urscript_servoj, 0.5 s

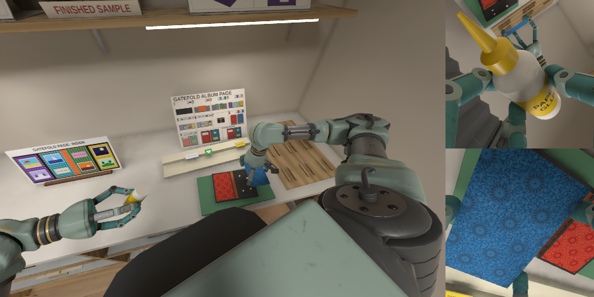R joints 54 69 -75 127 99 -99 16, 348 -328 108, 0 1 -100, 31 95 1, 106, tips 0 -67 146, 50 30 147, -49 30 147. L joints 12 37 -6 126 128 -92 -115, 359 106 256, 4 -94 -34, 99 0 12, 35, tips 0 34 146, 18 -11 144, -17 -13 144. Torso joints 493. Base. Head -29 49. Camera 94 -38 686, 58 -31 -75, -48 -88 0
servoj([0.9456, 1.1991, -1.3064, 2.2159, 1.7287, -1.7279, 0.2817]) # right
rq_move(65) # right
set_thumb([0.000, -0.067, 0.146]) # right
set_index([0.050, 0.030, 0.147]) # right
set_middle([-0.049, 0.030, 0.147]) # right
servoj([0.2052, 0.6427, -0.1079, 2.1996, 2.2404, -1.5980, -2.0001]) # left
rq_move(193) # left
set_thumb([0.000, 0.034, 0.146]) # left
set_index([0.018, -0.011, 0.144]) # left
set_middle([-0.017, -0.013, 0.144]) # left
set_torso([0.493])
set_base([0.000, 0.000, 0.0000])
set_head([-0.4981, 0.8502])

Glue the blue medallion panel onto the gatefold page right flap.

servoj([0.9244, 1.0646, -1.3426, 2.1778, 1.6619, -1.7491, 0.3976]) # right
rq_move(68) # right
set_thumb([0.000, -0.065, 0.147]) # right
set_index([0.050, 0.029, 0.147]) # right
set_middle([-0.050, 0.028, 0.147]) # right
servoj([0.2037, 0.6436, -0.1063, 2.2024, 2.2409, -1.5970, -1.9998]) # left
rq_move(220) # left
set_thumb([0.000, 0.004, 0.133]) # left
set_index([0.014, 0.005, 0.139]) # left
set_middle([-0.010, 0.008, 0.136]) # left
